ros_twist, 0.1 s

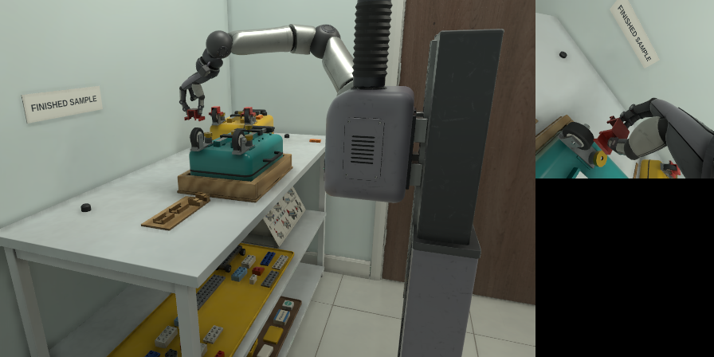R 549 -181 995, 0 -12 -99, 100 -6 1, 21, tips 13 22 104, 20 55 105, 5 55 105, -9 36 47. Base. Camera -31 799 1153, 33 -89 -31, -94 -34 -1

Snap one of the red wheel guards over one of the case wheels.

twist: {linear: {x: -0.023, y: 0.040, z: -0.047}, angular: {x: 0.03, y: 0.01, z: 0.08}}
gripper: {position: 0.006}
thumb: {thumb_x: 0.000, thumb_y: 0.000, thumb_z: 0.000}
index: {index_x: 0.000, index_y: 0.000, index_z: 0.000}
middle: {middle_x: 0.000, middle_y: 0.000, middle_z: 0.000}
ring: {ring_x: 0.000, ring_y: 0.000, ring_z: 0.000}
cmd_vel: {linear: {x: 0.000, y: 0.000}, angular: {z: 0.00}}
